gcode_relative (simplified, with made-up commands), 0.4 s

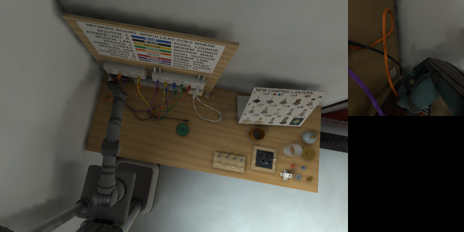R 722 151 72, 69 -4 -72, -1 100 -7, 2, tips 15 27 91, 15 47 92, 5 37 53. Base. Camera 323 -300 1356, 19 2 -98, 18 -98 1

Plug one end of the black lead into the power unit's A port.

G91 G1 X2.2 Y-0.4 Z0.2 A0.0 B0.0 C0.0 S0.0
